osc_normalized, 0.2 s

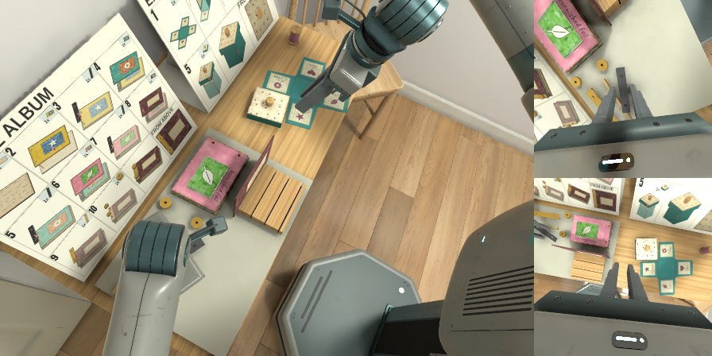R 518 -159 206, 33 6 -94, 11 -99 -2, 20. L 580 192 29, 10 -16 -98, -92 37 -15, 33. Base. Camera 433 277 732, 11 -42 -90, -86 -50 13

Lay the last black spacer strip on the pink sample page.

[0.000, 0.000, 0.000, 0.000, 0.000, 0.000, 0.69, -0.002, 0.001, -0.002, 0.000, 0.000, 0.000, 0.48, 0.000, 0.000, 0.000]
